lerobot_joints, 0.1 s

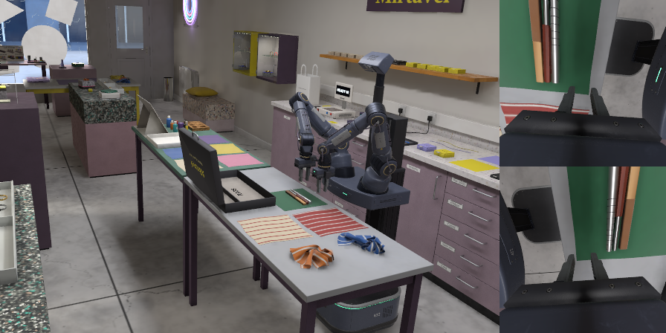R joints 14 38 48 120 -54 59 -20, 355 -85 922, 0 0 -100, 100 0 0, 31. L joints -4 29 23 121 -40 49 -33, 357 96 921, 0 0 -100, -100 0 0, 30. Torso joints 518. Base. Camera 1746 2031 1774, -43 -85 -30, -90 43 4
{"right_j1.pos": 13.6, "right_j2.pos": 37.8, "right_j3.pos": 47.9, "right_j4.pos": 120.3, "right_j5.pos": -54.0, "right_j6.pos": 59.5, "right_j7.pos": -20.1, "right_grip.pos": 28, "left_j1.pos": -4.0, "left_j2.pos": 29.3, "left_j3.pos": 22.9, "left_j4.pos": 120.7, "left_j5.pos": -40.2, "left_j6.pos": 48.8, "left_j7.pos": -33.5, "left_grip.pos": 27, "t1.pos": 518.1, "forward.pos": 0.0, "left.pos": 0.0, "turn_left.pos": 0.0}

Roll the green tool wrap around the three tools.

{"right_j1.pos": 13.5, "right_j2.pos": 38.2, "right_j3.pos": 47.5, "right_j4.pos": 120.4, "right_j5.pos": -54.5, "right_j6.pos": 59.1, "right_j7.pos": -19.8, "right_grip.pos": 28, "left_j1.pos": -4.0, "left_j2.pos": 29.7, "left_j3.pos": 22.6, "left_j4.pos": 120.8, "left_j5.pos": -40.6, "left_j6.pos": 48.4, "left_j7.pos": -33.2, "left_grip.pos": 27, "t1.pos": 518.0, "forward.pos": 0.0, "left.pos": 0.1, "turn_left.pos": 0.0}
